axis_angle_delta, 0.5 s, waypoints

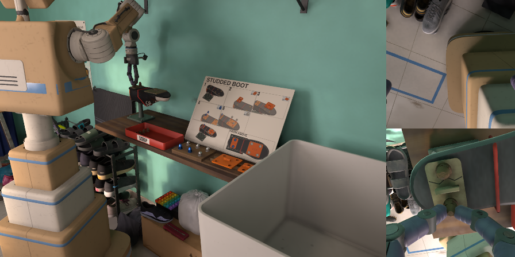R 490 -175 947, 0 1 -100, -62 -78 0, 6, tips 0 -11 146, 0 11 146. L 272 219 727, 0 0 -100, 0 -100 0, 126, tips 0 75 146, 0 -74 147. Base. Camera -911 -860 1269, 91 24 -35, 25 -97 0

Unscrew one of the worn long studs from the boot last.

right position: 0.0 -0.1 0.0; rotation: 0.00 0.00 1.00 62.7; gripper: 0.0; thumb: 0.0 1.4 -0.7; index: 0.0 -2.2 -1.1
left position: 0.0 0.0 0.0; rotation: 0.55 0.83 0.13 0.1
